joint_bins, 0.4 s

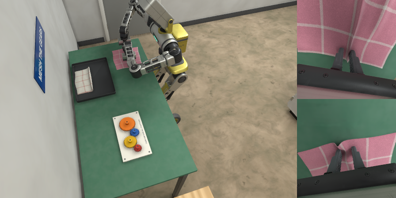R joints 103 80 -122 134 -102 75 -29, 293 -294 13, 0 0 -100, -100 10 0, 26. L joints 75 0 -91 99 75 -91 3, 313 -86 13, 1 0 -100, -99 10 -1, 17. Torso joints 361. Base. Camera 596 1198 1259, -20 -56 -80, -94 34 0

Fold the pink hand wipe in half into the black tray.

129 131 129 129 130 129 126 19 129 128 130 128 130 127 128 9 128 128 128 128
